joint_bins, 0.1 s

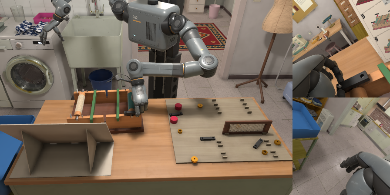R joints 50 135 -73 114 -78 33 -155, 424 -510 224, 0 0 -100, 91 -42 0, 96, tips 17 -13 122, 29 106 123, 6 107 125, -18 107 121. L joints 35 63 -52 122 29 -103 112, 538 277 104, 3 3 -100, -58 -81 -4, 4, tips 17 -31 107, 25 -58 109, 6 -45 63, -14 -42 56. Torso joints 703. Base. Camera 1203 823 839, -64 -48 -60, -61 80 1

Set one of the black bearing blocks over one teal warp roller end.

128 128 128 128 128 128 128 255 128 128 128 128 128 128 128 128 128 128 128 128 128 128 127 127 127 129 128 0 128 128 128 128 128 128 128 128 128 128 128 128 128 128 128 128
